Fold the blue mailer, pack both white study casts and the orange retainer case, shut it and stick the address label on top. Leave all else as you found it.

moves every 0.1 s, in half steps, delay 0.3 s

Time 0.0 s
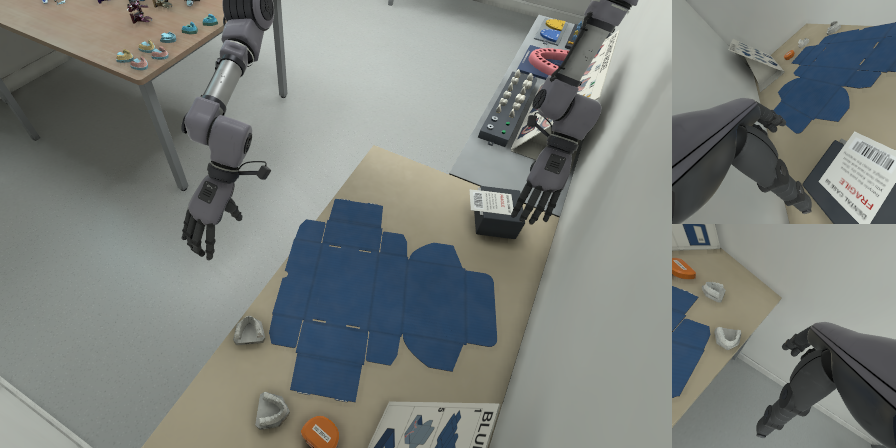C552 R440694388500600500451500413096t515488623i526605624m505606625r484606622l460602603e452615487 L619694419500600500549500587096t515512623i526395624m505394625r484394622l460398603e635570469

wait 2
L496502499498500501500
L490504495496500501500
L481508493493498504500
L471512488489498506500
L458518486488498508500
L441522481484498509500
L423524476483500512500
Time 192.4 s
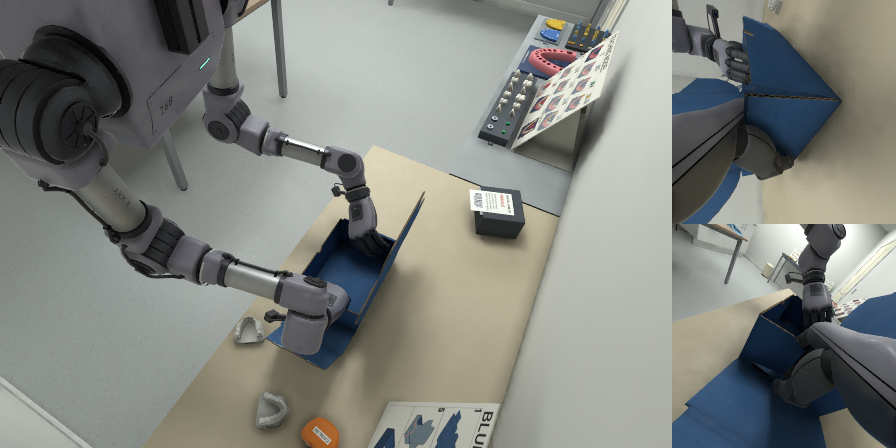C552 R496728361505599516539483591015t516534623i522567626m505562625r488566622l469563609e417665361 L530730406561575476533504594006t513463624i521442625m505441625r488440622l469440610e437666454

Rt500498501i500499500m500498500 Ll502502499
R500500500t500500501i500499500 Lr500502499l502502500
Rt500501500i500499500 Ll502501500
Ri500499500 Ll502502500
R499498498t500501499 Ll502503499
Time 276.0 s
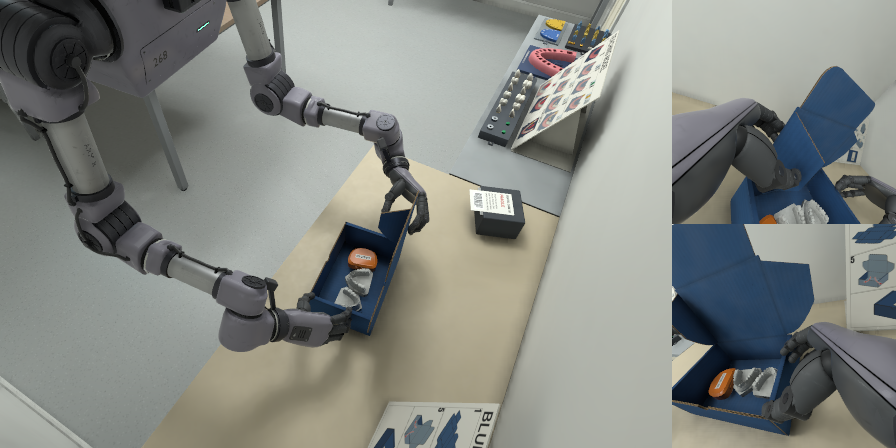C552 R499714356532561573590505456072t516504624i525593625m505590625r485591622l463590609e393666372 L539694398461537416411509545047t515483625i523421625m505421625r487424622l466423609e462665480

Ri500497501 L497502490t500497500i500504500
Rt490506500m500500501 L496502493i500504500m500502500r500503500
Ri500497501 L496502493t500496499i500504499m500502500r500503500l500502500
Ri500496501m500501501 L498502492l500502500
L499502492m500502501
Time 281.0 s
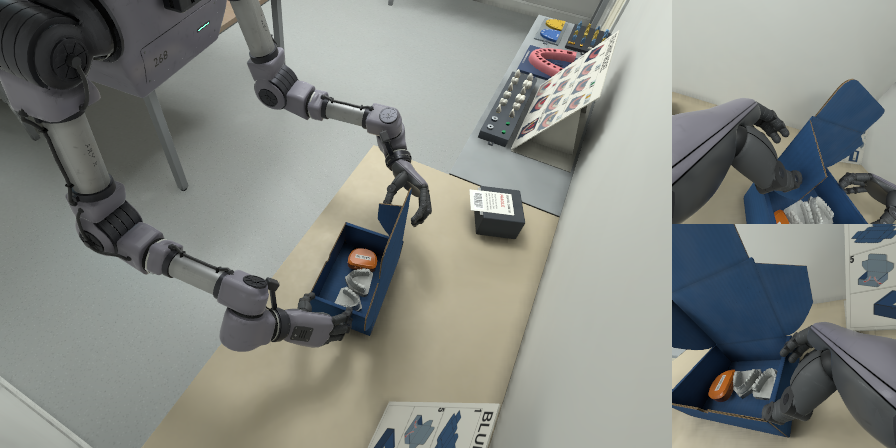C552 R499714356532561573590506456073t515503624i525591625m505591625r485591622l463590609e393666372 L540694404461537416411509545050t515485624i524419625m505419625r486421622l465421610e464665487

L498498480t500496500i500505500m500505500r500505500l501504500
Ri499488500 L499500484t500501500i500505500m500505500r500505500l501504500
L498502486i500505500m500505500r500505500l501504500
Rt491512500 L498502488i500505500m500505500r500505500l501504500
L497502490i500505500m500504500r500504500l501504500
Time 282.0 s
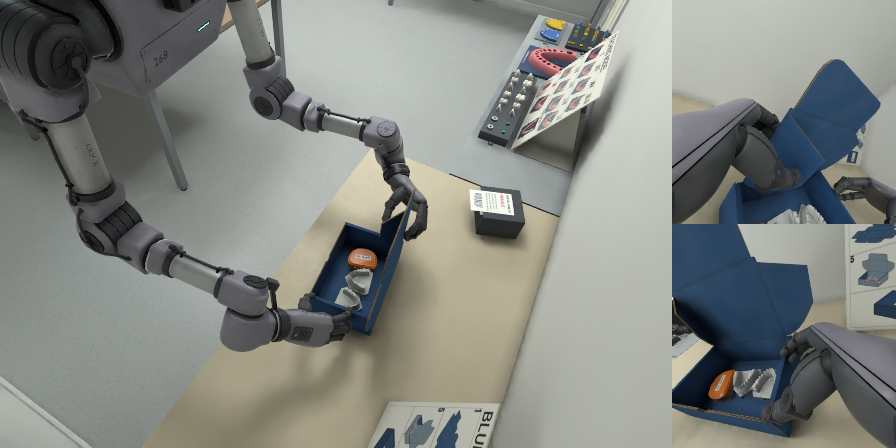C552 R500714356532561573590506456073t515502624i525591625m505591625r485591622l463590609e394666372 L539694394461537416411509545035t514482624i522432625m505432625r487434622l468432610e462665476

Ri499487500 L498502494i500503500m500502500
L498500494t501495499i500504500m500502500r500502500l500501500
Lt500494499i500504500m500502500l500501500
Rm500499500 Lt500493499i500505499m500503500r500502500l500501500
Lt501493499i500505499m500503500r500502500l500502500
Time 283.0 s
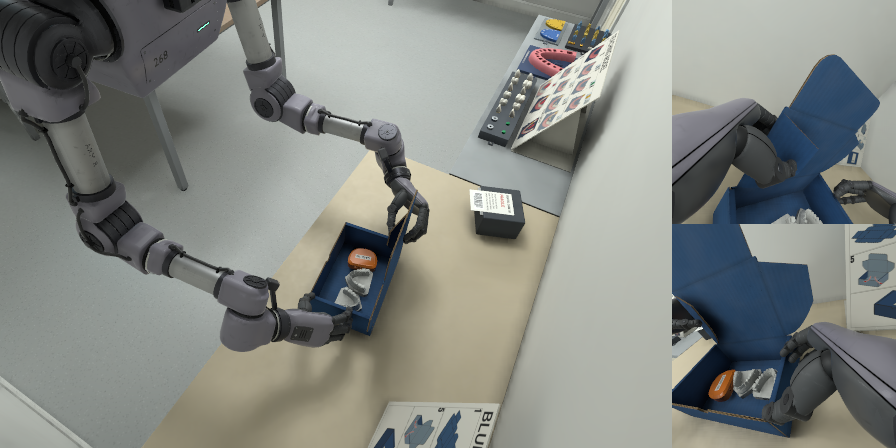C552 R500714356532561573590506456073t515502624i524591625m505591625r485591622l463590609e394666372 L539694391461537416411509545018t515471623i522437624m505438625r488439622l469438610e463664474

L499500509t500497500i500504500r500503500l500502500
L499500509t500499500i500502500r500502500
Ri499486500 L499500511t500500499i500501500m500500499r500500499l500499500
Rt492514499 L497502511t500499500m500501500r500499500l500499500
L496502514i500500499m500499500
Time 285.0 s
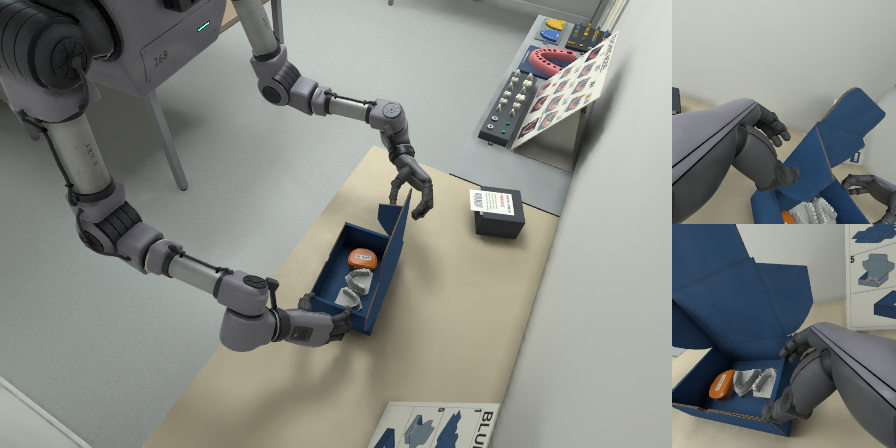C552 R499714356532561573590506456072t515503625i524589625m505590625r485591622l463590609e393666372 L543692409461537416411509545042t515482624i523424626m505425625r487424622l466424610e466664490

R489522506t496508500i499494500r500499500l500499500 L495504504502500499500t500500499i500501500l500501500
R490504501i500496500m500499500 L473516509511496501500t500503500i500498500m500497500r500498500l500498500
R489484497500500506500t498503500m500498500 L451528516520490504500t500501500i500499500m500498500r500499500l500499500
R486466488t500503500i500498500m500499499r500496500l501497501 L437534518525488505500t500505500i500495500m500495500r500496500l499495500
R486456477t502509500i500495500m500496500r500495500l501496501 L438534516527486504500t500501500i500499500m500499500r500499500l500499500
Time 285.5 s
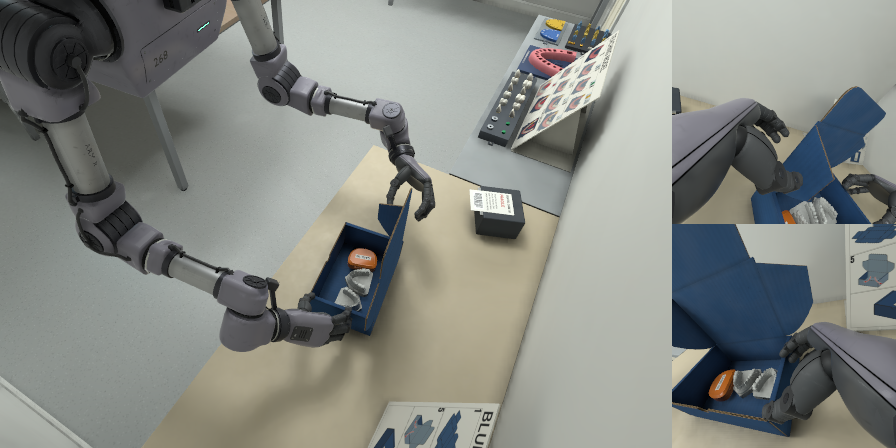C552 R499714356532561573590506456072t515503625i524589625m505591625r485591622l463590609e393666372 L543693409461538416411509545054t515488624i524418625m505419625r486418622l465418610e466664490

R484456469500500500500t503517499i499491500m500494500 L439536513528486502500t500504500i500496500m500496500r500496500l499497500
R481462468t501498500i500499500m500499500r500499500l500499500 L439540513526488502500t500501500i500499500m500499500r500498500l500500499
R488472464501500496500t500495500i500501500m500498500r500497500l501497500 L451546503520490504500t500505500i500495500m500496500r500495500l499496499
R500478462504498492500t499495500i500501500m500496500r500495500 L468550491513494502500m500496500r500496500
R506482460503496491500t500502500i500497500l501496500 L482544489509496501500l500499500
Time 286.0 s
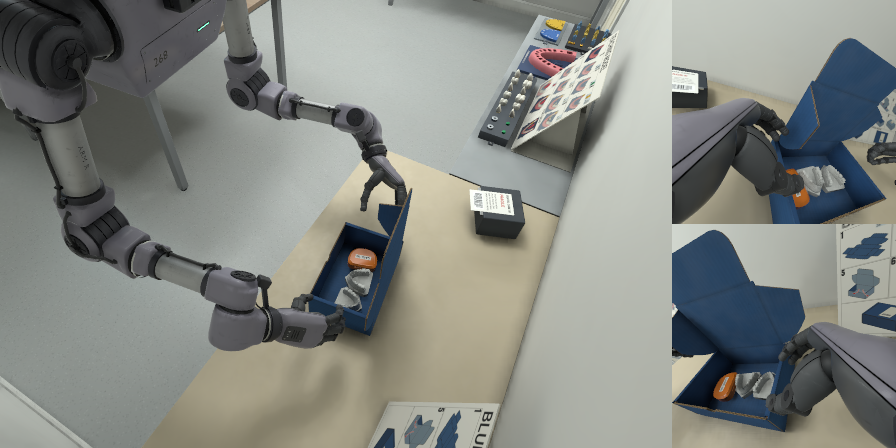C552 R495705351530562573589508456050t515518624i523580625m505585625r486585622l464585610e389665368 L528702414469556423406497535063t515492624i524414626m505414625r486414622l464413610e446667487

R506482460503496491500i500495500m500495500r500495500l501497500 L492536496l500499500
R505484463503496489500t500504500i500496500m500495500r500496500l501497500 L499526503i500499500
R504482461503496489500i500499500m500499500r501494500l501495500 L503518501
R504484461503496491500t500509499i500496500m500498500l501495500 L502514499
R504482459503496491500t500501500m500497500r500498500l500500499 L498516501
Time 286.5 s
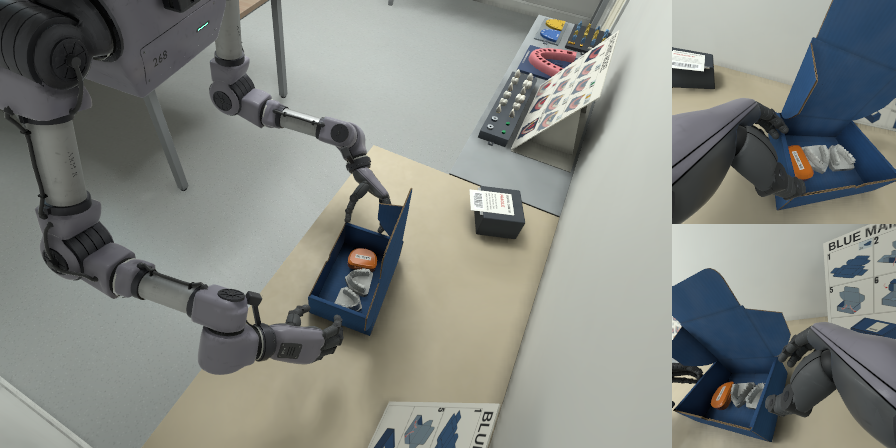C552 R495700342533558575591503458051t515514625i523579626m505581625r486580622l465580610e386661356 L522713413471562427405492530071t515496624i524410626m505410625r485410622l463411609e436666481

R504482461503496491500t500503500i500495500m500495500r500496500l500499500 L496522501
R504482461503498489500t500503500i499495500m500495500r500495500l501496500 L496526501i500497500
R504484461503498491500i499495500m500495500r500495500 Li500496500
R509486462503496491500t500505500m500495500 Li501494499
R539494464511492490500m500499500l501497500 Lt499496500i501492499
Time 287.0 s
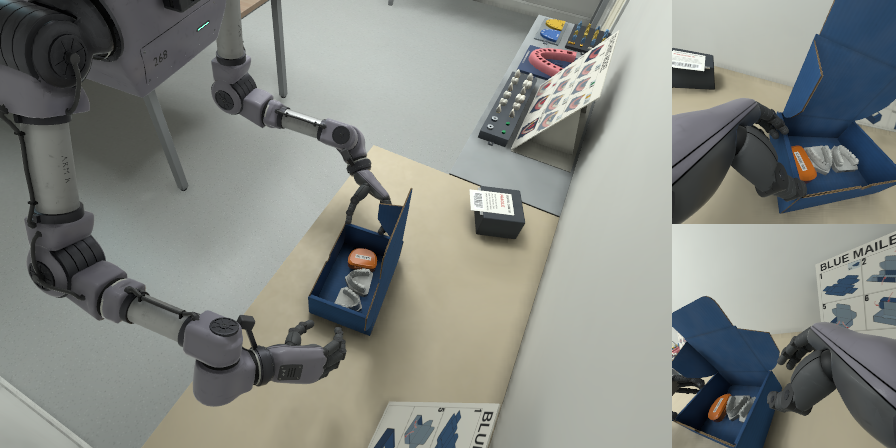C552 R497695332535553577592496461041t515519625i523574626m505575625r487573622l466577609e388657345 L523714413473561425405495530072t516498624i524413626m505410625r485410622l463410609e437666482

R571504473518488492500t501509498i500495499m500498499l500498500
R584508507519488494500t500500499i500500499m500499500 L494524502t498496500i501492500
R573510537515490495500t500499500i500501500 Li501491500
R545512555 L492524502506500506500t497494501
R523508553 Li501490500
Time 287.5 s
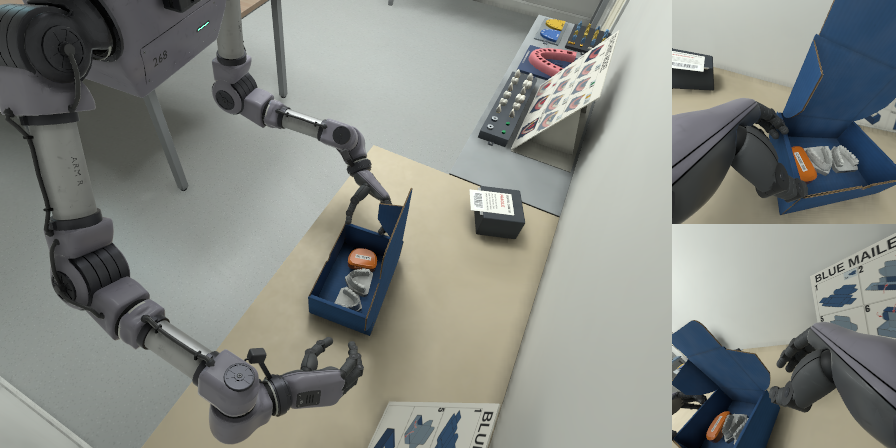C552 R507693324534542584594491467027t516527624i522567625m505571625r487570622l467571610e401654338 L523714413473561425405496531072t517499624i524413625m505410625r485410622l463410609e438666482

R505504534 Lt496494501i501489500
R502502518
R499502504500500500500 L494524500t496494500i501489499
R501500502 Lt495494500i501488499
hold
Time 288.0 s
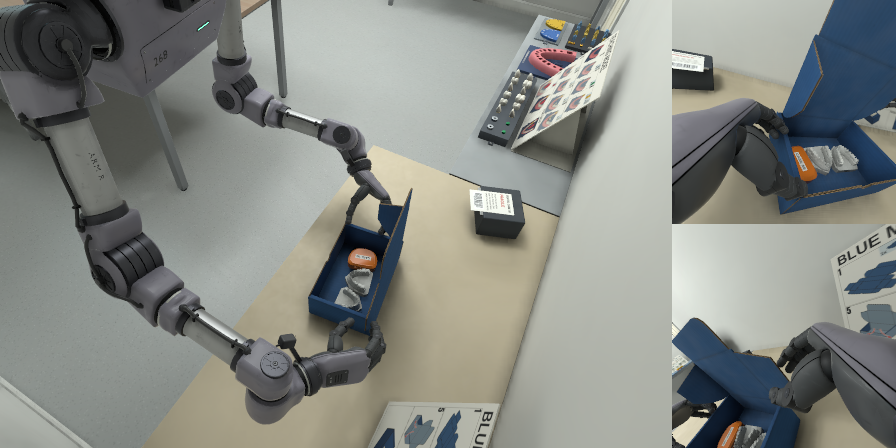C552 R515695335532537587595491469031t515524624i522570625m505570625r487570622l467571610e413656344 L523714413473561425405496531072t517498625i524412625m505410625r485410622l463410609e438666482

hold
Lt494494500
Lt497494500i500501500m500501500r500503500l501503501
R496500499t500499500i500501500m500501500r500501500l500501500 Lt498489500i500506500m500503500r500504500l501504501
R477502507 L492524501t499482500i499510501m500505500
R455506517t500498500i500502500r500502500l500502500 L488524502t499483500r500502500
R442512527500502500500m500501500 L487524504t499486500i500507501m500501500
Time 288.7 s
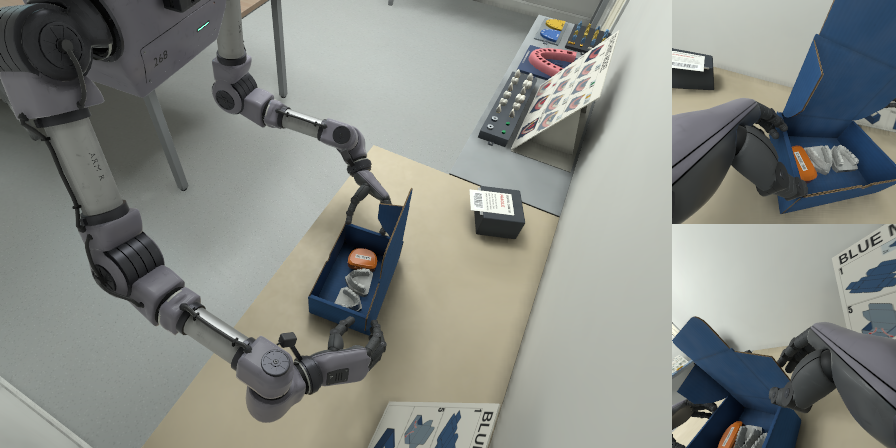C552 R515695335532537587595491469031t515524624i522570625m505570625r487570622l467571610e413656345 L523714413473561425405495531075t517498624i525407625m505410625r485411622l463411609e438666482

R443514533i500501500m500501500 Lt498490500i500506500m500498500
R455512542t500498500i500501500m500502500r500502500l500502500 Lt498493500i500505500
R464510552 Lt498495500m500498500
R485504559t500497500i500502499m500503499r500503500l499503500 Lt498496500i500504501m500498500
R502496565t500498500i500501500m500501500r500501500l500501500 Lt498497500i500503501
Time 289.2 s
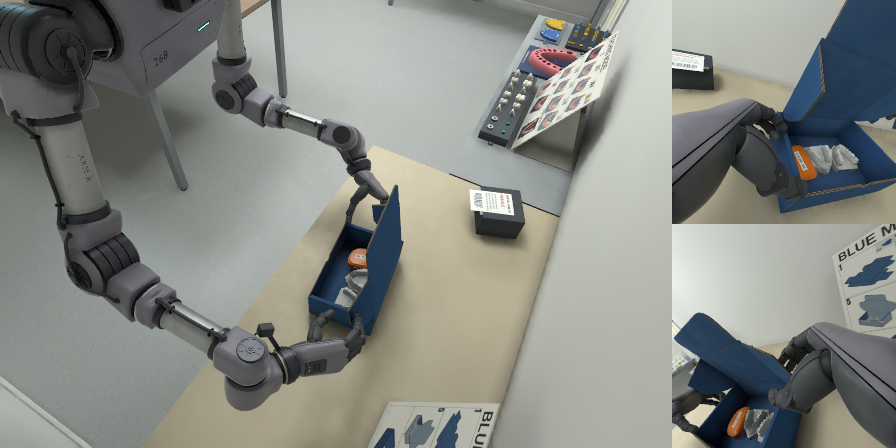C552 R505696341533538587594491468036t515522624i523573626m505572626r487572622l467572610e401659347 L523714413473561425405496531073t517497624i525406625m505413625r486414622l464414610e437666483

R518492562t500497500i500503500m500503500r500503500l499503500 L490522503
R522494554 Lt498498500
R508496506t500496500i500504500m500504500r500504500l499504500
R489496453500498500500t500498500i500502500m500501500r500501500l500501500
R486494412t500496500i501505500m500504500r500504500l499504500
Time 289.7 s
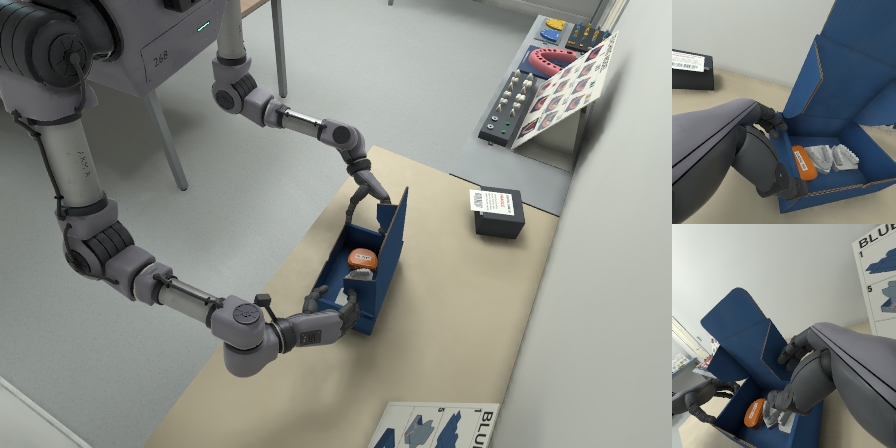C552 R504696355533537587594491468042t515519624i523576625m505575625r487575622l466576610e395663357 L523714413473561425405496531074t517498624i525406625m505411625r486414622l464414610e437666483

R500490410500496500500t500499500i500503500m500501500r500501500l500501500 Lt498499500
R534490430t500496500i500503500m500504500r500504500l499504500 Li500502500
R562496459t500498500i500499500m500501500r500501500l500501500
R577502496t500497500i500501500m500502500r500503500l500502500
R568504529
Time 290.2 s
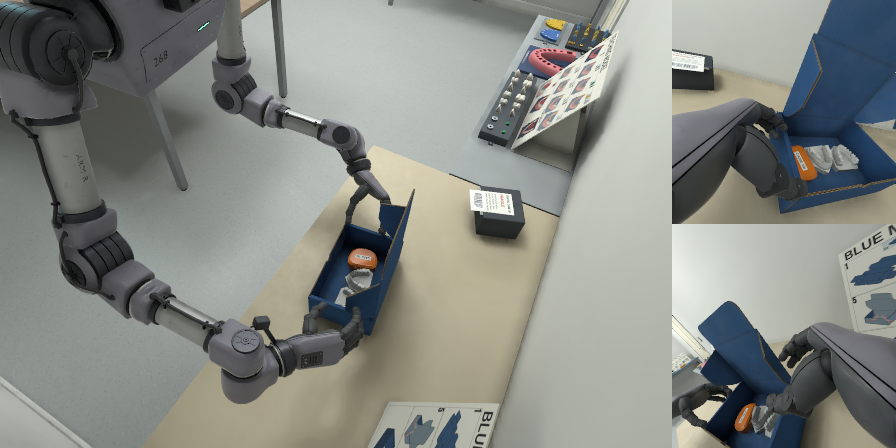C552 R505694341531537588595491470050t515515624i524581625m505579625r486579622l465580610e398659348 L523714413473561425405496531074t517498624i525406625m505411625r486414622l464414610e437666483

R539506550m500501500l500501500
R515504560t500501500i500499500m500499500r500499500l500499500 Li500502501
R504502559
R509502554t500502500l500501500
R514500537r500497500l500498500 Lm500499500
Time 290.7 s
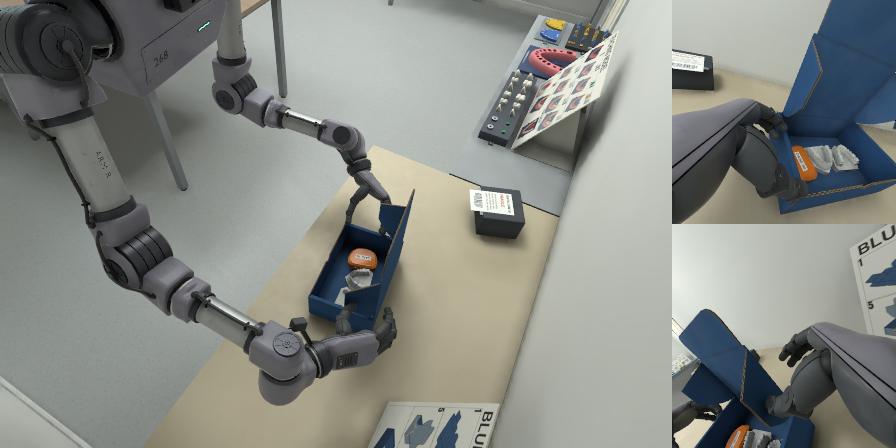C552 R519694343531537588595491471054t515512624i524582625m505581625r486582622l465582610e415658349 L523714413473561425405496531075t517498624i525406625m505411625r486414622l464414610e437666482

R512500525t501505500i500497500m500499500r500495500l501494500
R510500518t501511499i500494500m500497499
R507500517t502513498i499493499m500496499r500496500
R506502513t501509499r500497500l500498500
R506502511t501501500i500501500m500499500
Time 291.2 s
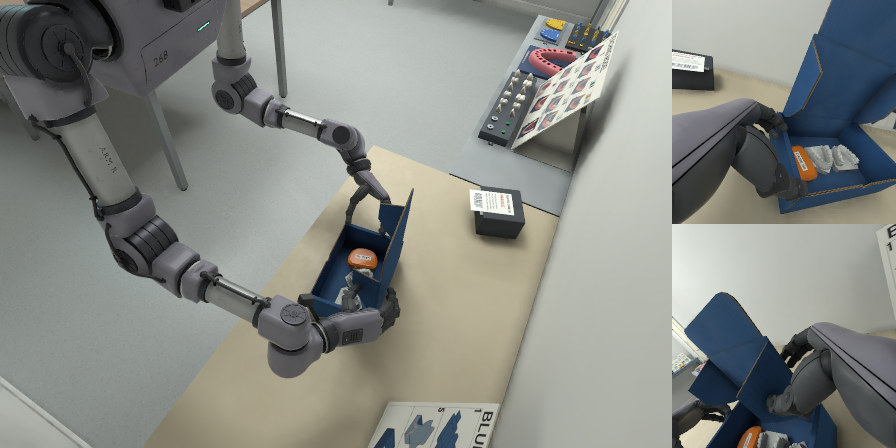C552 R522694354531537588595491471049t514515624i523579625m505580625r487577622l466578610e415661358 L523714413473561425405496531075t517498624i525406625m505410625r486414622l464414610e437666482

R505502509t500502500i500498500m500497500r500496500l501496500
R505500509r500496500
R505502509i500497500
R505502509t501502500i500498500m500498500r500498500l500498500
R502502508t501503500i500498500r500498500l500498500
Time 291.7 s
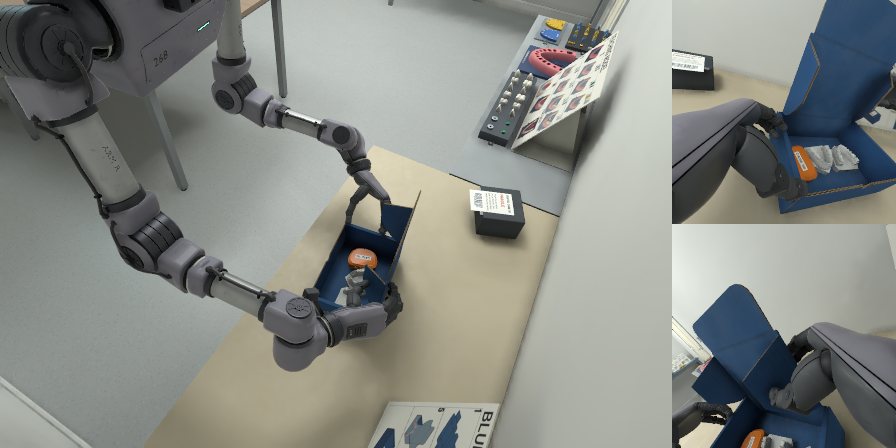C552 R524694357531537588595491470037t515524623i523575625m505576625r487573622l466574610e417662360 L523714413473561425405496531075t517498624i525406625m505410625r486414622l464414610e437666483

R504502507m500498500
R504502507t501503500i500498500r500498500l500498500
R504502507m500498500
R504502507t501503500r500498500l500498500
R504502507i500498500m500498500
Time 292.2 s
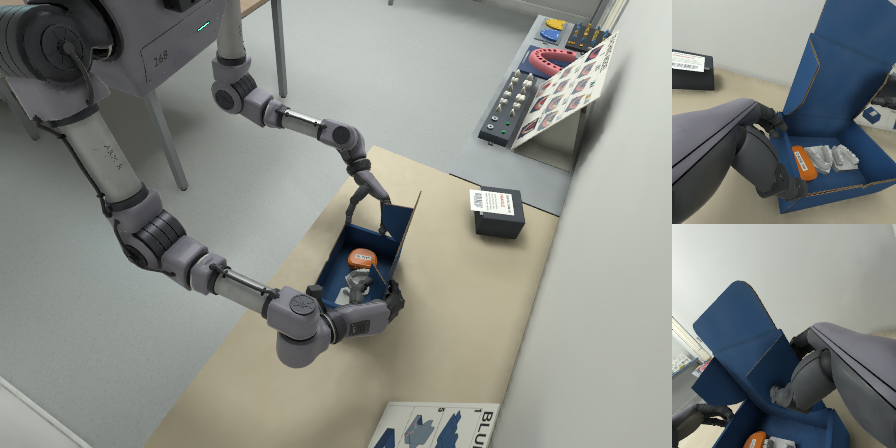C552 R526694358531537588595491470031t515526623i523571625m505572624r487569622l467570610e418662362 L523714413473561425405496531075t517498624i525406625m505410625r486414622l464414610e437666483

R504500505l500498500
Rt500503500r500499500
Ri500498500m500499500r500498500l500498500
Rm500499500
Rt501504499i500497500m500498500r500498500l500498500
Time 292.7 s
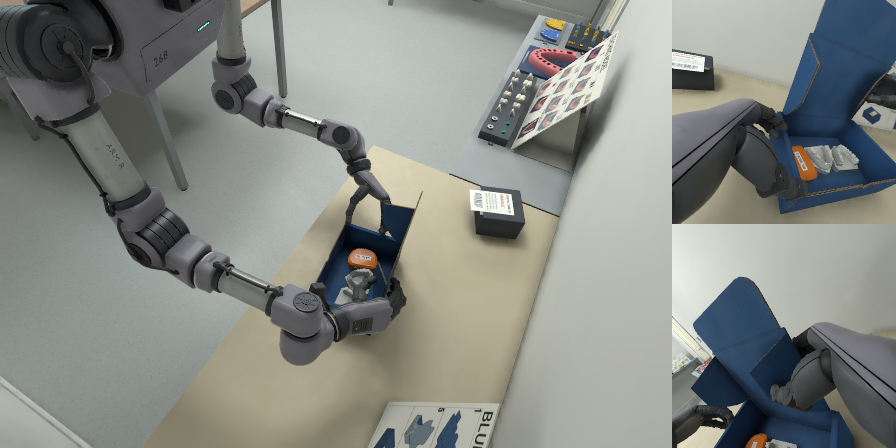C552 R527694359531537588595491470027t515528623i522569625m505570624r487567622l468568610e419662362 L523714413473561425405496531075t517498624i525406625m505410625r486414622l464414610e437666483

Rt501505499m500498500
R496502499t501506499i500497499m500498500
R493502498i500497499m500498500r500499500l500499500
R492500496i500496499
R492500496t500503499r500499500l500499500
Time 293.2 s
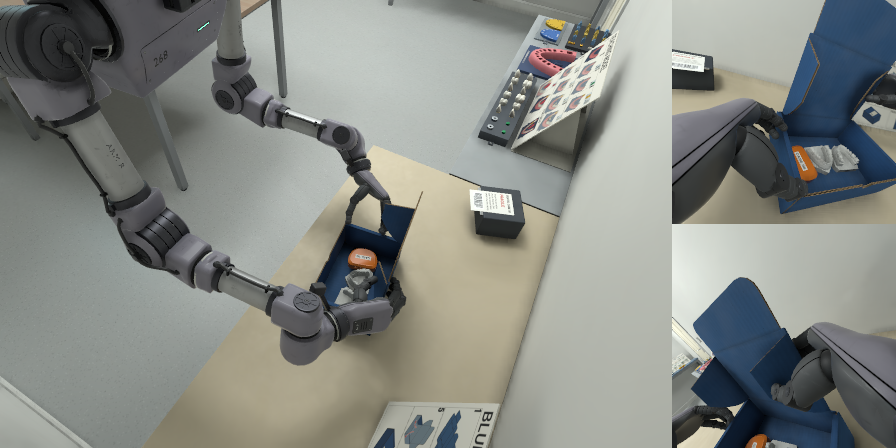C552 R527694359531537588595491470023t515530623i522568625m505568624r488564622l468565610e420662363 L523714413473561425405496531075t517498624i525406625m505410625r486414622l464414610e437666483

R492502496t500501500i500497500r500499500l500499500
R490502495t500500501i500498500r500499500
R487502494t500501500i500499500
R487502492t500501500i500500499r500501500l500501500
R486502490m500501500
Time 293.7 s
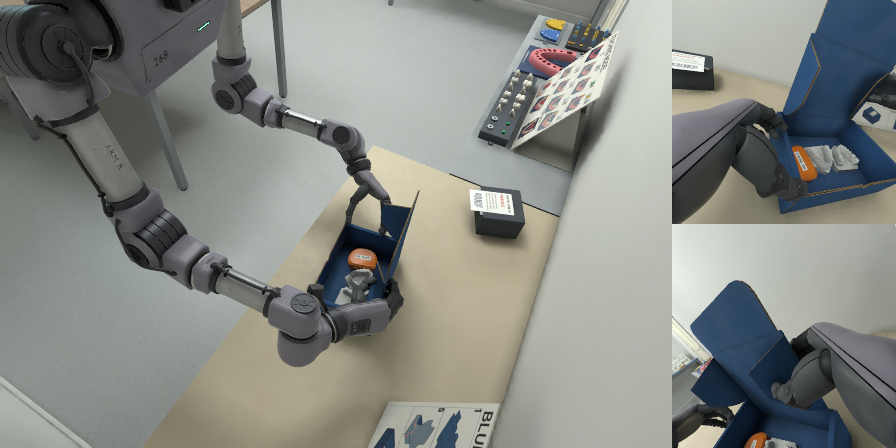C552 R526694359531537588595491470021t515531623i522567625m505566624r488563622l468564610e418662362 L523714413473561425405496531075t517498624i525406625m505410625r486414622l464414610e437666482

R486502488t500502499i500499500m500499500r500499500l500501500
R483502487i500499500m500499500r500499500
R482500483t500501499i500499500m500501500r500500499l500501500
R481498473t500497500i500504500m500505500r500504499l499505500
R481494462i500502500m500502500r500502499l500502500
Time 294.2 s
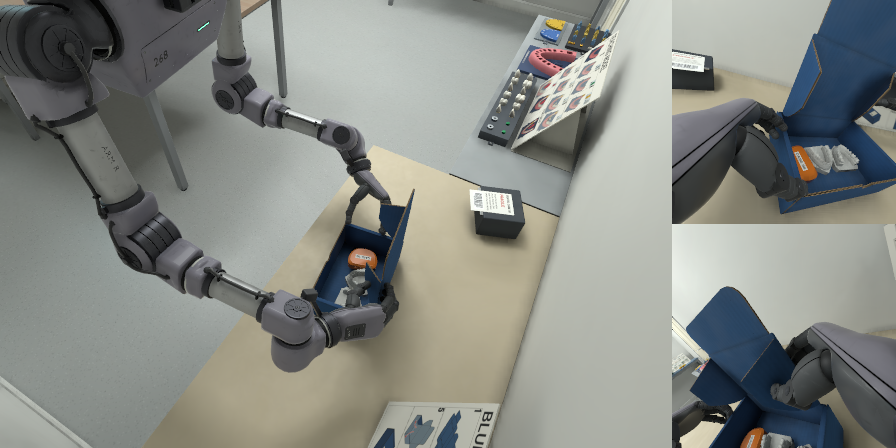C552 R523694356531537588595491470024t515529624i522569625m505567625r488565622l468565610e416662360 L523714413473561425405496531075t517498624i525406625m505410625r486414622l464414610e437666482

R481492454t501494500i500505500m500504500r500505500l499504500
R483492455t500491500i501506500m500506500r499509500l498508500
R488494468t500489500i501510500m500509500r499512500l497512500
R494498487t500489500i501509500m500509500r499511500l498512499
Rt500493501i500505500
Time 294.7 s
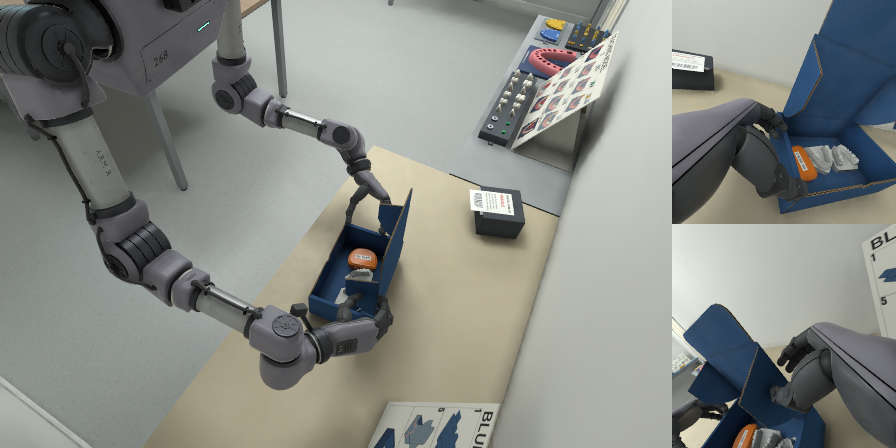C552 R519693347531537588595491470032t515525624i523572625m505571625r487569622l467569610e413660354 L523714413473561425405496531075t517498624i525406625m505410625r486414622l464414610e437666483

hold
Rl500501500
Rt500499500
R496502501
R495504504
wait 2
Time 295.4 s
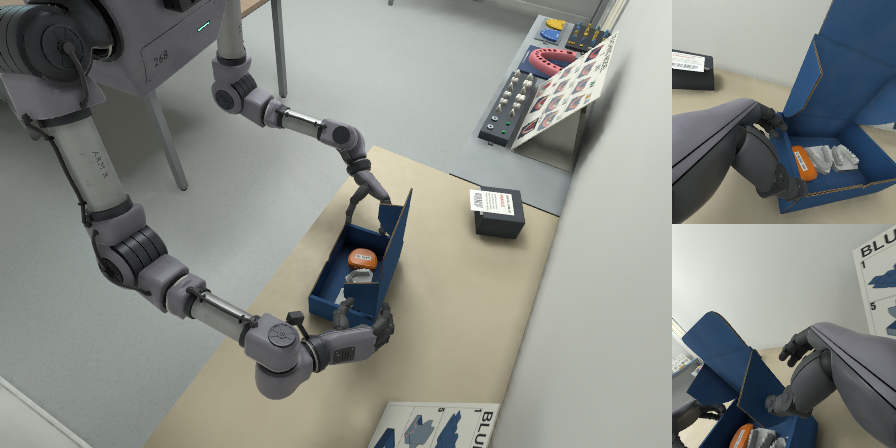C552 R518692344531537588595491470054t515513624i524582625m505581625r486582622l465582609e413659351 L523714413473561425405496531075t517498624i525406625m505410625r486414622l464414610e437666482

hold
R497500497
R496500495
hold
R497500499
hold
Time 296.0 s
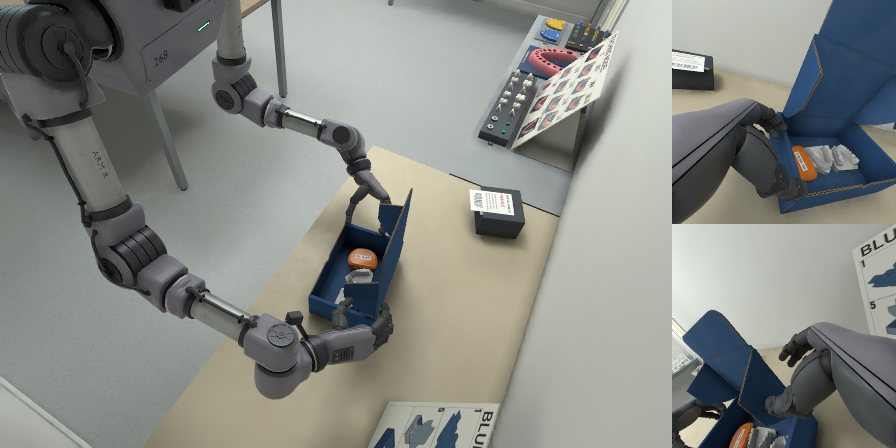C552 R518693344531537588595491470055t515512624i524582625m505581625r486582622l465582609e412659351 L523714413473561425405496531075t517498624i525406625m505410625r486414622l464414610e437666482

hold
R504508526t500502500i500498500m500499500r500498500l501497500
R512514549501500502500t500503500r500495500l501495500
R514512556t501510499i500495500m500498500
R516504543t500502500i500498500m500498500r500498500
R516500531t500504500i500495500m500495500r500497500l501496500
R516500524t500503500i500495500r500495500l501495500
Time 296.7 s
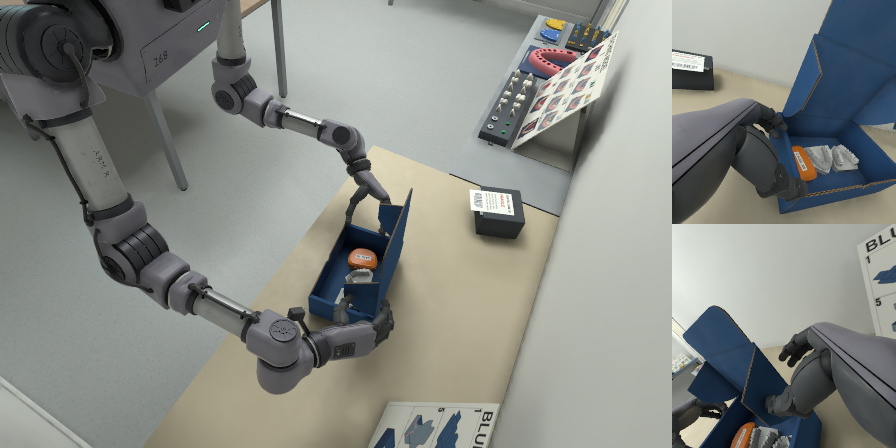C552 R519694348531537588595491470052t515513624i524580625m505581625r486580622l465580609e413660354 L523714413473561425405496531075t517498624i525406625m505410625r486414622l464414610e437666483

R512500517m500496500l501495500
R508502512t500498500i500496500m500496500r500495500l501495500
R507502510i500496500m500496500r500495500l501496500
R507502510i500496500m500495500r500495500l501495500
R507500510i500496500m500496500r500495500l501496500
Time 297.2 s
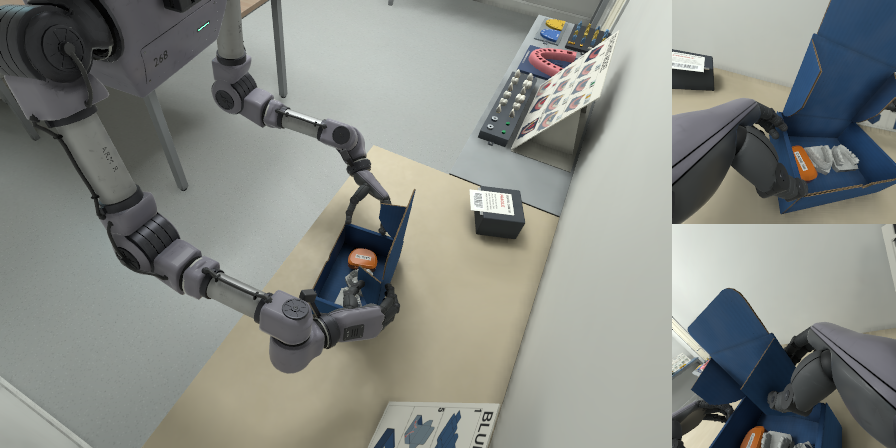C552 R523694356530537588595492470040t515519624i523574625m505576625r487574622l466573609e416662360 L523714413473561425405496531075t517498624i525406625m505410625r486414622l464414610e437666482

R507502508i500496500m500495500r500495500l501496500
R506502506i500496500m500496500r500495500l501496500
R506502506i500496500m500495500r500495500l501496500
R504502507i500496500m500496500r500495500l501496500
R504502507i500496500m500496500l501497500
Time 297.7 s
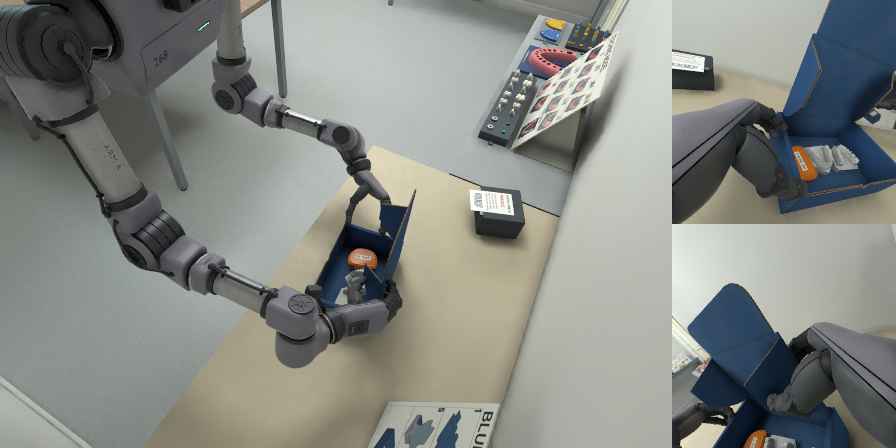C552 R525694358530537588595492470038t514516624i522569625m505570625r487567622l468567609e418662362 L523714413473561425405496531075t517498624i525406625m505410625r486414622l464414610e437666483

Ri500496500m500496500
Ri500501500m500496500
Rt501509500i500498500m500500499r500498500l500498500
Rt502517498i500495498m500499499
R496500501t502523496i499490497m500497499
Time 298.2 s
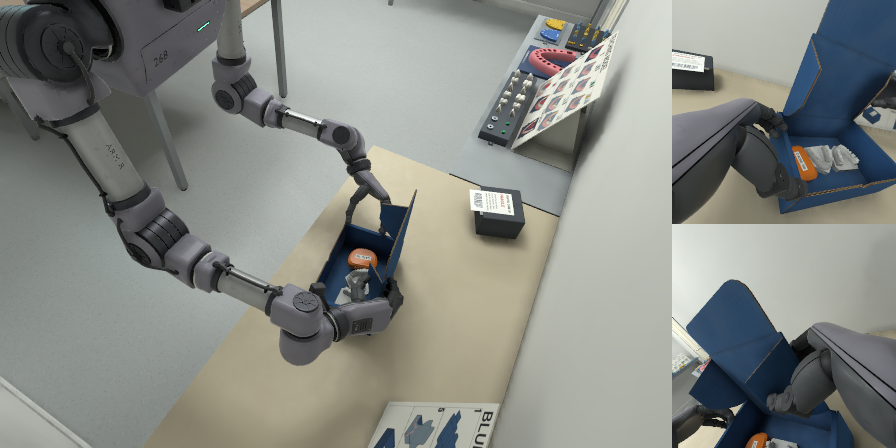C552 R527694359530537588595492470032t514515624i522563625m505562625r488560622l469561609e419662362 L523714413473561425405496531075t517498624i525406625m505410625r486414622l464414610e437666483

R493500498t501518496i499490496m500497499
R492502496t501513497i499486496m500494499r500498500l500498500
R492502494t500505499i499491497m500497499r500497500l501497500
R490502495t500499500i500499500m500500501r500499500l500499500
R487500494t500498501i500503501m500502501
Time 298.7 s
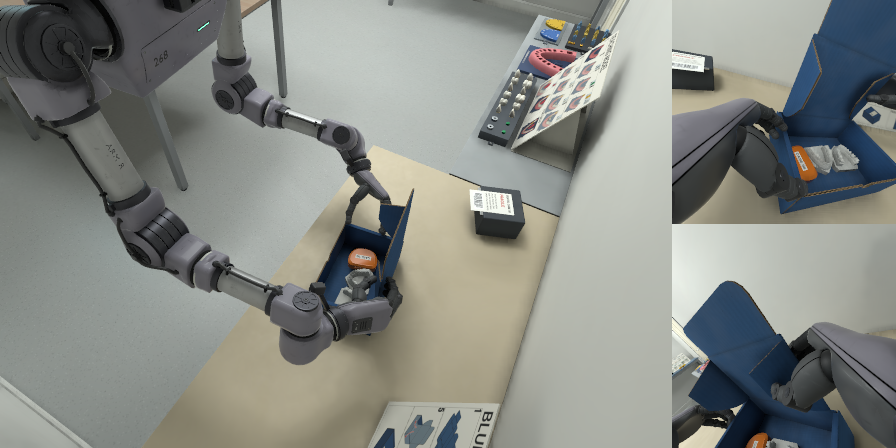C552 R526694360531537588595492470012t516532622i522559624m505559624r488558622l469559609e419662363 L523714413473561425405496531075t517498624i525406625m505410625r486414622l464414610e437666482

R487502492t500498501i500503501m500502501r500501500
R489502491
R486502490t500501499
R484502488t500502499m500499499
R482500485t500499499i500502499m500503499r500502499l499504500
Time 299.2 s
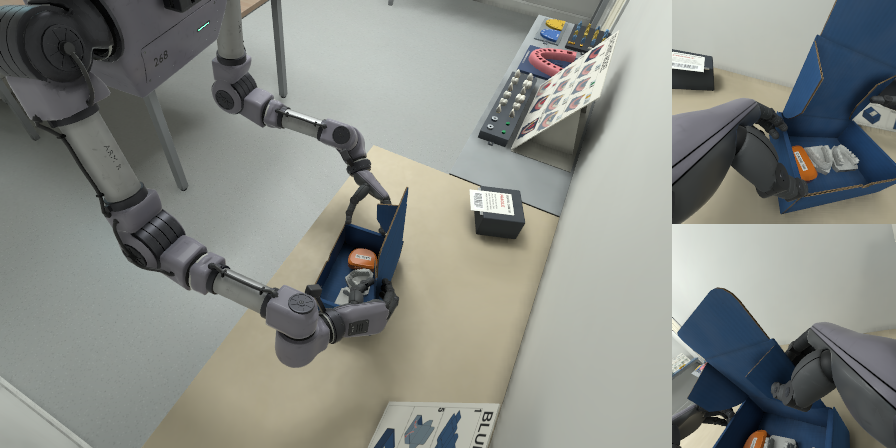C552 R525694358531537588595492470014t515530623i522559625m505559625r488558622l470558609e417662362 L523714413473561425405496531075t517498624i525406625m505410625r486414622l464414610e437666482

R484500482t500502499i500500499m500500499r500499499l500501500
R480498471t500499499i500503499m500503499r500502499l499504500
R479496461t501500499m500501499r500500499l500501500
R480492452t501496500i500505500m500505499r500504499l499505500
R482486449t500497501i500505500m500504500r500503500
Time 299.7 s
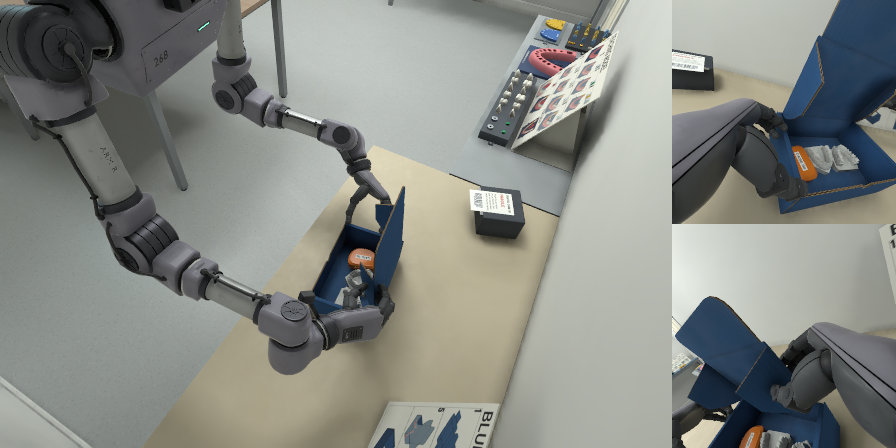C552 R522694355531537588595492470019t515528623i522561625m505561624r488560622l469560609e415662359 L523714413473561425405496531075t517498624i525406625m505410625r486414622l464414610e437666482

R487468466499502496500t499493502i501508501m500509502r499508500l498508500
R493452485496504493500i500505501m500505502r499508500l498508500
R499444503496504493500t500492501i501506501m500507501r499511500l498510500
R499440503496504493500t500496500i500502500m500502500r500505500l499505500
R499440503495506491500t500497500i500502500m500502500r500503500l499503500
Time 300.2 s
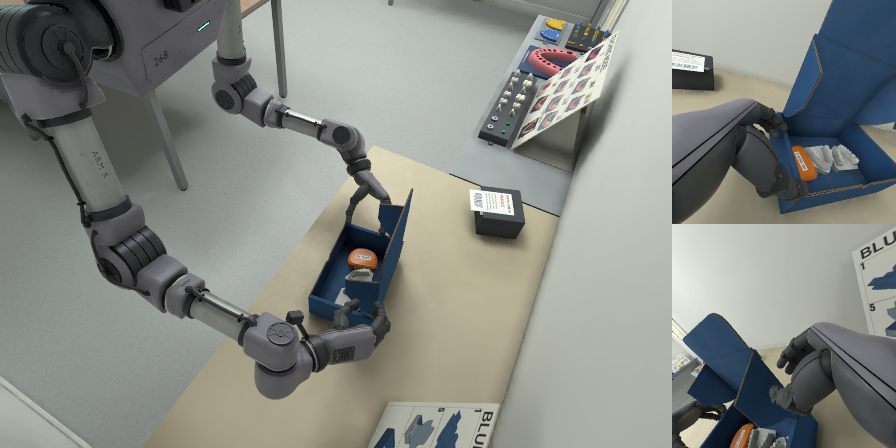C552 R518690344531537587595491470029t515524623i522568624m505568624r488565621l468566609e411659350 L523714413473561425405496531075t517498624i525406625m505410625r486414622l464414610e437666483

R499440503495506491500t500504500i500498500m500498500r500498500l500498500
R499440504497504490500t500506500m500499500
R502444506498504492500t500502500i500499500r500499500l500499500
R506448513498504492500t500503500i500497500m500497500r500497500l501497500
R509458520496504493500t500501500i500499500m500499500r500495500l501495500
